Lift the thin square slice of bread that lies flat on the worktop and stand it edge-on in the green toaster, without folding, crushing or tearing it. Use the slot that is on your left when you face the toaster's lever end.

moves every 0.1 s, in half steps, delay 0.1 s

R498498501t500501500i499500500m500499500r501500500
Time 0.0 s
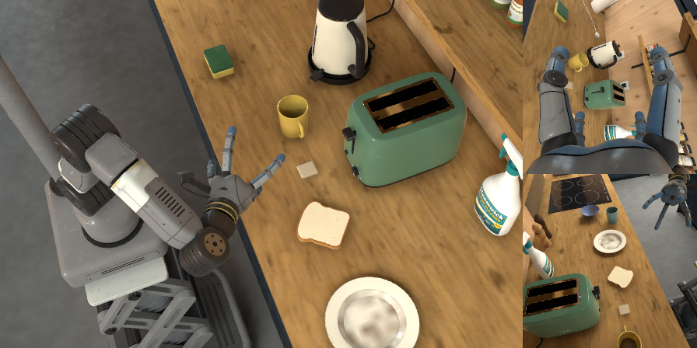C558 R476741407524525594594470484126t500427623i572500623m500572623r428500623e414698393

R500504500499504504500t500512500i488500500m500488500r512500500
R504512499499512511500
R506524498499522519500t500511499i489500499m500489499r511500499
R508534498499532527500t500507499i490500499m500490499r510500499
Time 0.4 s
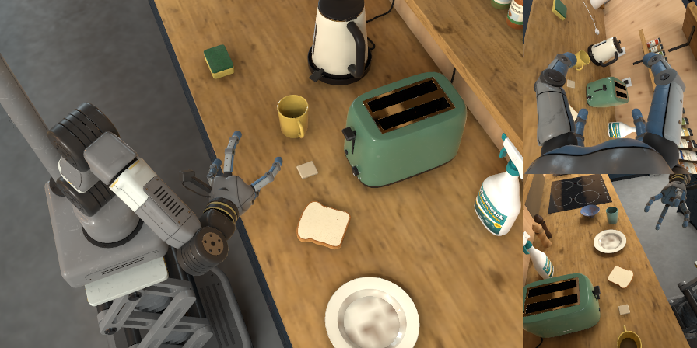C558 R477743406528527592594475478110t500438624i562500624m500562624r438500624e413698393

R510538499498536532500t500506500i489500500m500489500r511500500
R512540499496538532500t500505500i488500500m500488500r512500500
R512540499496538532500t500505500i488500500m500488500r512500500
R512540499498538533500t500507500i488500500m500488500r512500500
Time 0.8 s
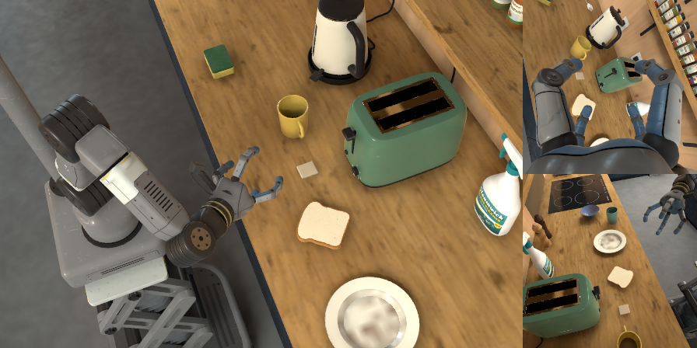C558 R480752406544537582589496454090t500445623i549500623m500549623r451500623e409696397

R512538499498538533500t500508500i488500500m500488500r512500500
R512540499496538532500t500509500i488500500m500488500r512500500
R513540501496536532500t500509500i489500500m500489500r511500500
R513540501498538533500t500511500i495500500m500495500r505500500
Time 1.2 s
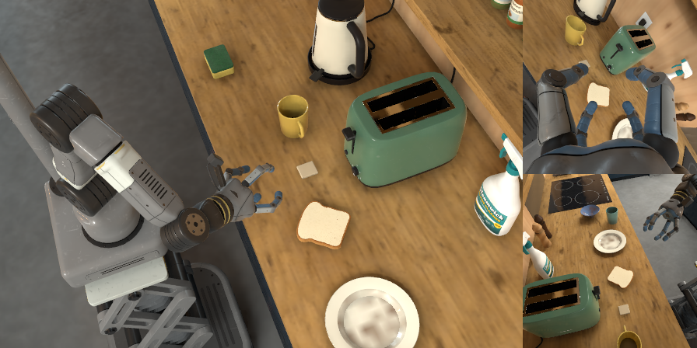C558 R483761406554550567571514431068t500455623i536500623m500536623r464500623e406694401

R514538498498538532500t500512500i495500500m500495500r505500500
R514538498496538532500t500506500i498500500m500498500r502500500
R514538498496536532500t500506498i486500496m500486496r514500496
R514538498498538533500t500504500i499500500m500499500r501500500
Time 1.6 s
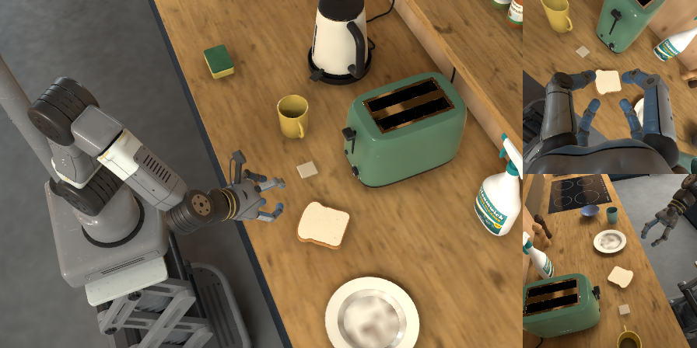C558 R486770406557565550544527415051t500466623i530500623m500530623r470500623e404693404

R515540500498538533500t500510498i487500496m500487496r513500496
R515540500498538532500t500502501i505500502m500505502r495500502
R514540498498538532500i505500501m500505501r495500501
R514540498498538533500
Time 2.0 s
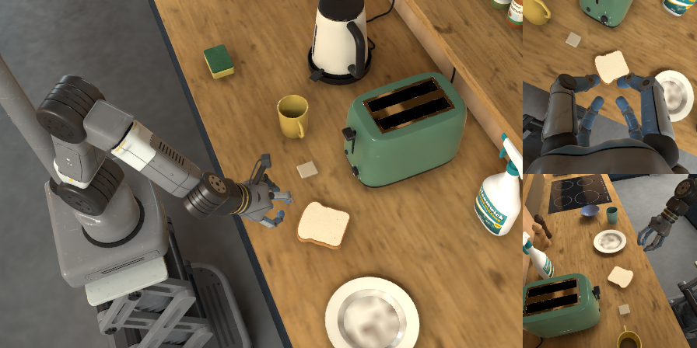C558 R489780405551579534512533406038t500473622i524500622m500524622r476500622e407694405

R514534498497534530500
R512528499498528525500
R508522498499522519500
R506516498500518515500
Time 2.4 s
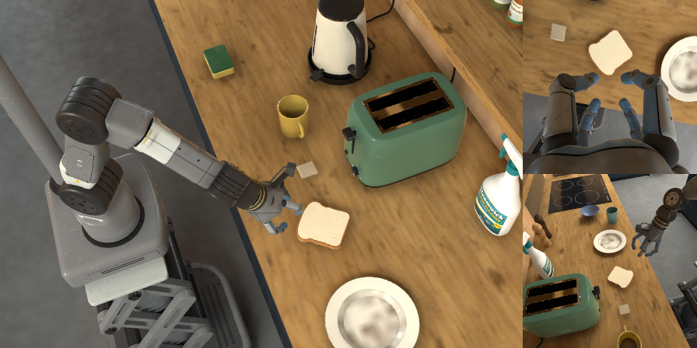C558 R492788405539589522484530406045t500471623i529500623m500530623r470500623e414696405

R502508499500510508500
R499502498499504502500
hold
hold
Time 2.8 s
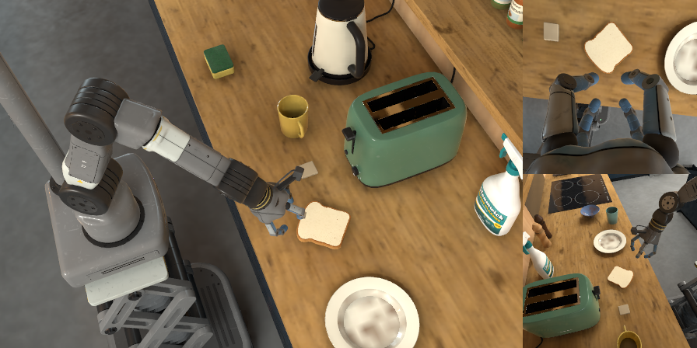C558 R493789405536591519476528407046t500471623i530500623m500530623r470500623e417697406

hold
hold
R498496499
hold
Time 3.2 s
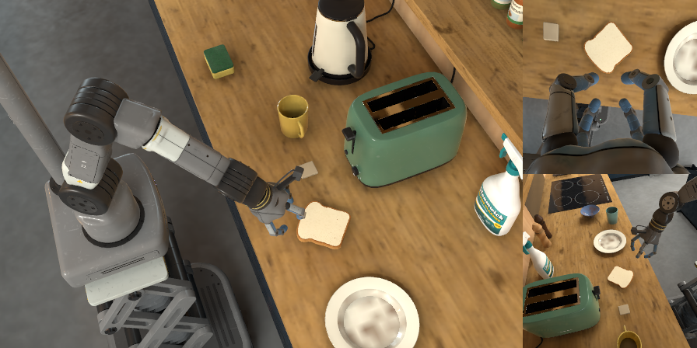C558 R493789405536591519476528407046t500471623i530500623m500530623r470500623e417697406

hold
R500500500
R510508506
R522520513502498499500
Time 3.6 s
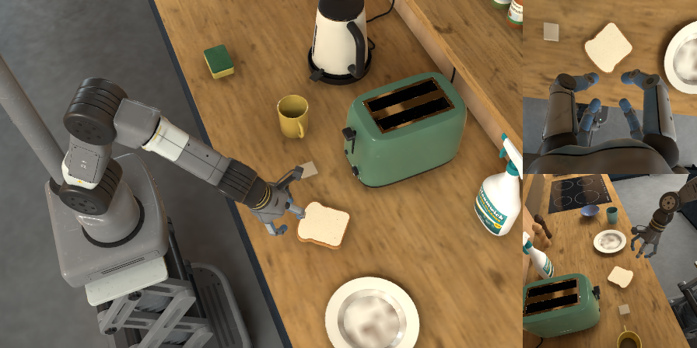C558 R493790405536591519476528407046t500471623i530500623m500530623r470500623e417697406

R539534521
R551542528500498500500
R554548533500496500500
R556548533
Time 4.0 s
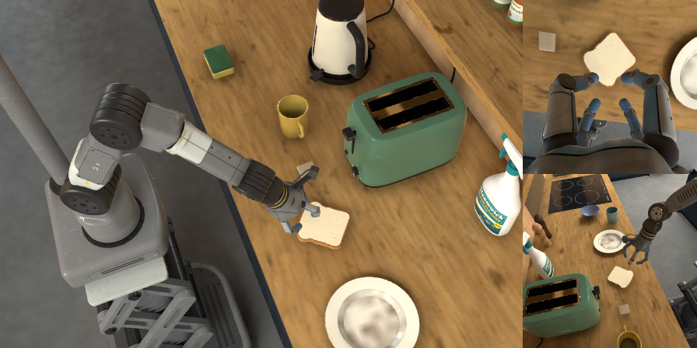C558 R502798410535591520478529407046t500471623i530500623m500530623r470500623e426701406

R554546531500498500500
R551546530
R541544522501498498500
R529540515
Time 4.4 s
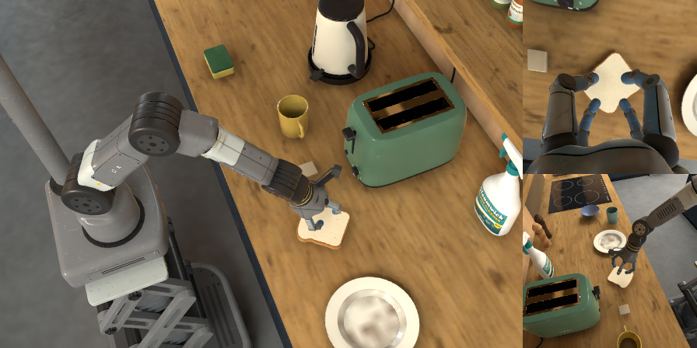C558 R513809417534592520479528406046t500471623i530500623m500530623r470500623e439711408

R517530510
R508522506
R502510501
R499502498500500500500
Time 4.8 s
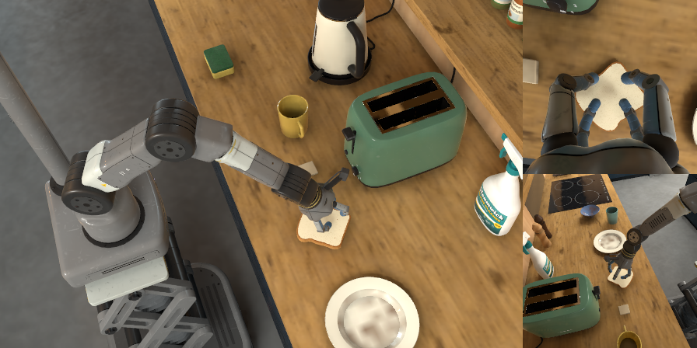C558 R517815420535591521480529406046t500471623i530500623m500530623r470500623e445716409

hold
hold
R498516499
R498532499
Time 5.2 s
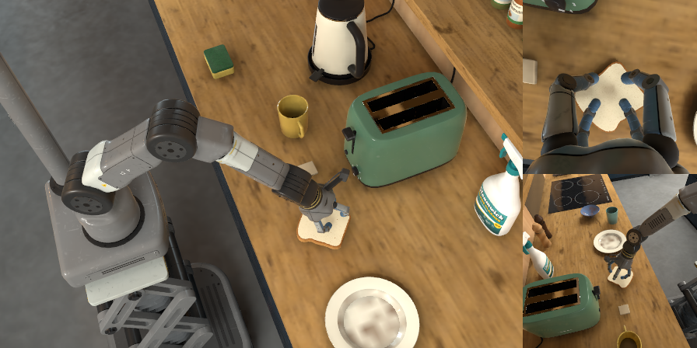C558 R517816419535591521480529406046t500471623i530500623m500530623r470500623e445717409

R499524498
R497506497
R486498485
R471498470
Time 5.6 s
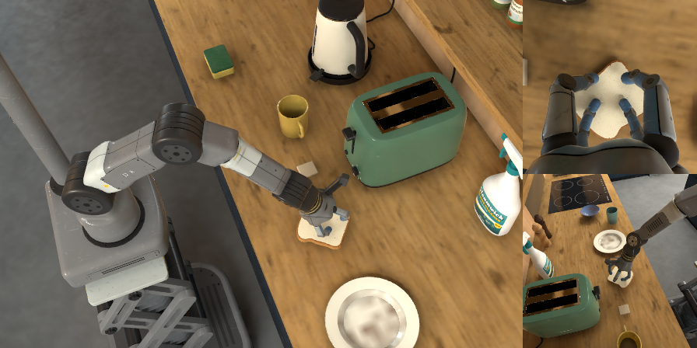C558 R517820419535591521480529406046t500471623i530500623m500530623r470500623e447719409

R454498452
R442498437
R438500429
R438500429
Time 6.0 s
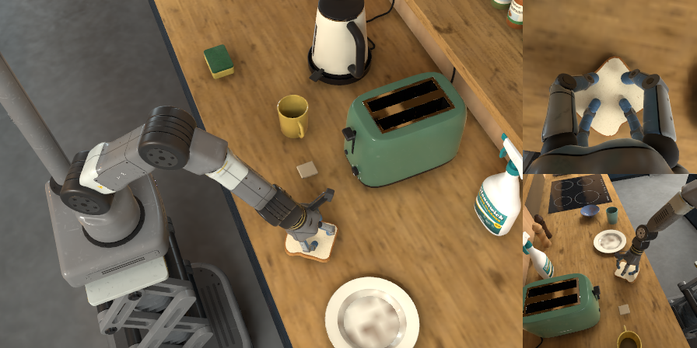C558 R507820408535591521480529406046t500471623i530500623m500530623r470500623e443715404

R436500430
R437500434
R445500440
R454500452
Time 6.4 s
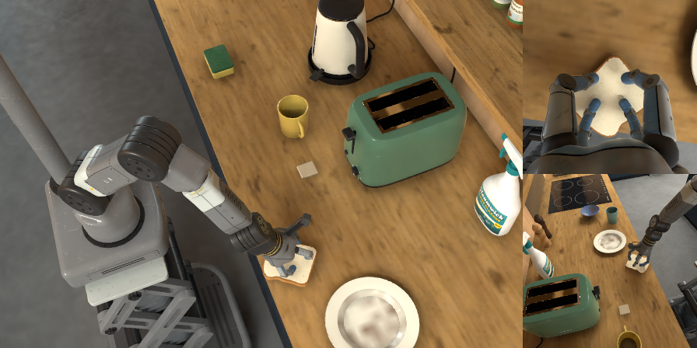C558 R494820393535591521480529407046t500471623i530500623m500530623r470500623e438711395

R466498465
R477498475
R488500487
hold
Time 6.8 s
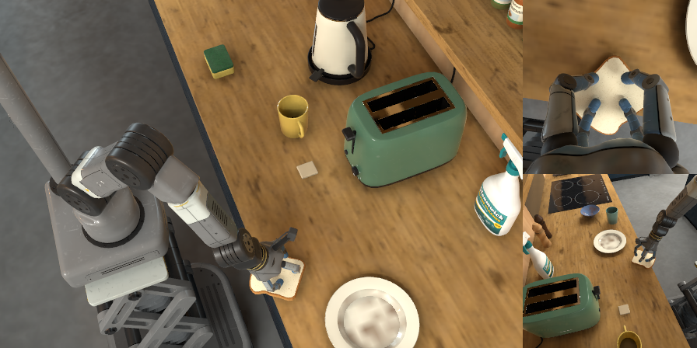C558 R488820386535591521480529406046t500471623i530500623m500530623r470500623e434710391

hold
R498498501
Rt500495500i505500500m500506500r494500500
R496500499m500507500
R493502498m500507500r493500500
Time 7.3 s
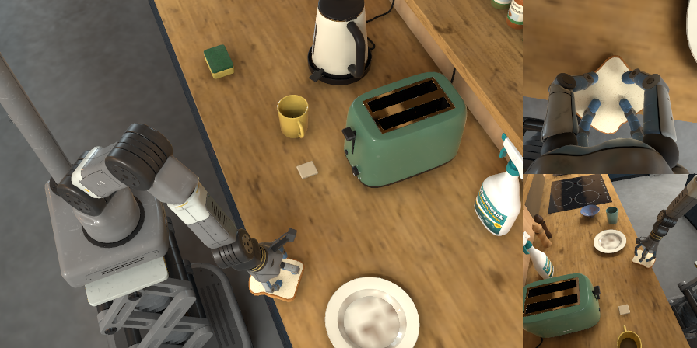C558 R488820386535591521480529406049t500468623i532500623m500531623r469500623e434710391

R491502496m500506501r494500501
R491498496
R493482496
R488468495501500498500
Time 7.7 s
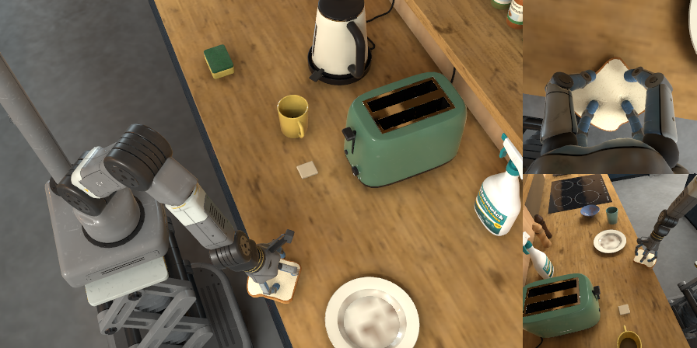C558 R486820386535591521480529406056t500466623i534500623m500535623r465500623e433710390

R465470484509498485500m500501500r499500500
R437480471516498473500m500498500r502500500
R419490459520498466500
R416496456521496463500m500497500
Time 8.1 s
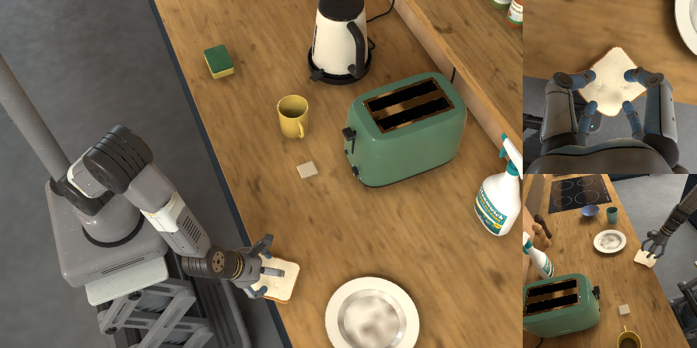C558 R477815382546584528485539409058t500466623i535500623m500537624r463500624e426706387

R417500458523496461500
R418504462523496461500
R441528472523496463500
R473558484521496463500
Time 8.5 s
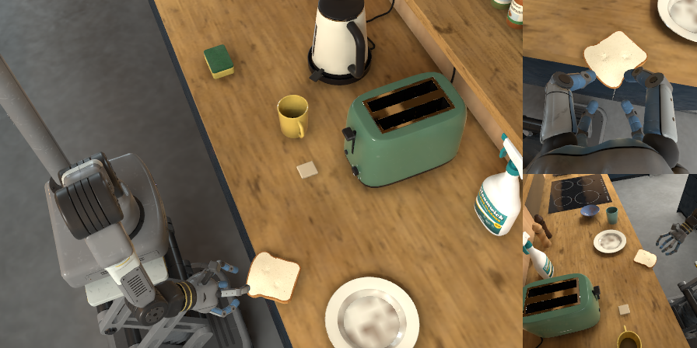C558 R460815373567561542501556417056t500466623i535500623m500535624r465500624e415712369

R495566495521496463500
R504558501522498465500
R510536508515498478500
R518512512506500490500
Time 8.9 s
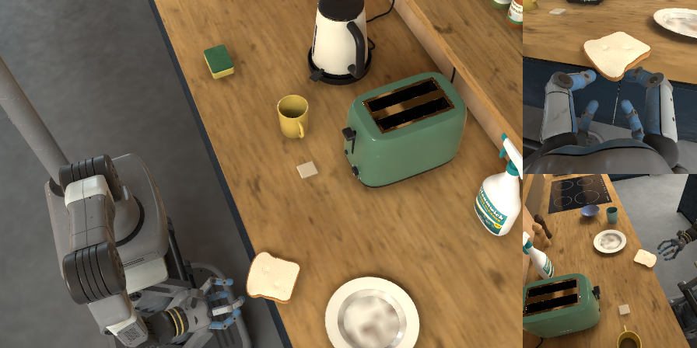C558 R460827373578534552519567428055t500466623i535500623m500535624r465500624e413736350

R532496520
R547494529
R547492529
R539492523
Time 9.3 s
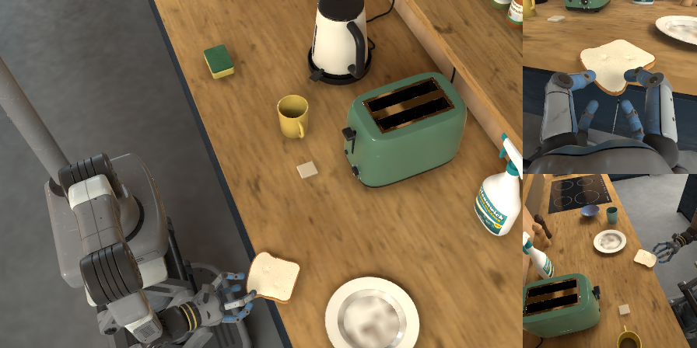C558 R468827378579532552520567428055t500466623i535500623m500535624r465500624e419740351

R524492514
R512494507
R503496503
R501498502
